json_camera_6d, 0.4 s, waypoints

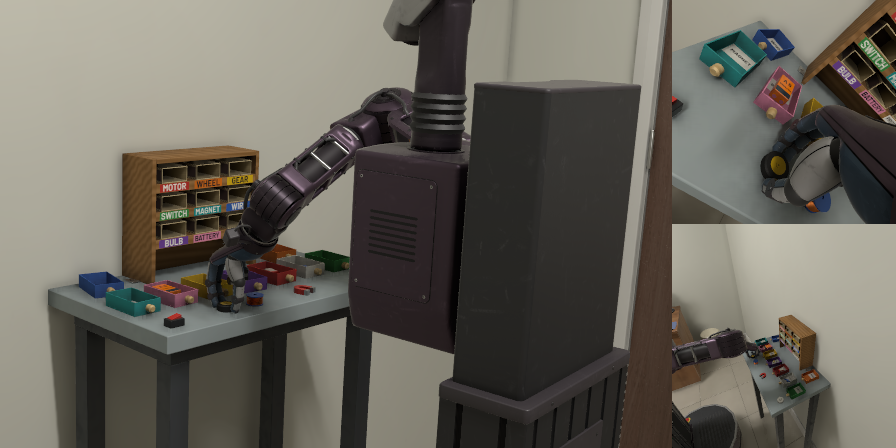R -172 124 1527, -5 98 20, -69 -18 71, 26, tips 12 19 105, 20 58 106, 5 57 106, -8 34 56, -18 33 50. Base. Camera 1297, 5 -98 -20
{"arm": {"position": [-0.172, 0.124, 1.527], "rotation": [-0.727, 0.103, -0.679, -0.685, -0.180, 0.706], "gripper": 0.026, "thumb": [0.012, 0.019, 0.105], "index": [0.020, 0.058, 0.106], "middle": [0.005, 0.057, 0.106], "ring": [-0.008, 0.034, 0.056], "little": [-0.018, 0.033, 0.050]}, "base": [0.000, 0.000, 0.000]}

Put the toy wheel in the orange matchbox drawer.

{"arm": {"position": [-0.171, 0.118, 1.527], "rotation": [-0.727, 0.104, -0.679, -0.685, -0.180, 0.706], "gripper": 0.009, "thumb": [0.013, 0.030, 0.102], "index": [0.019, 0.053, 0.104], "middle": [0.005, 0.054, 0.104], "ring": [-0.008, 0.034, 0.053], "little": [-0.018, 0.033, 0.049]}, "base": [0.000, 0.000, 0.000]}
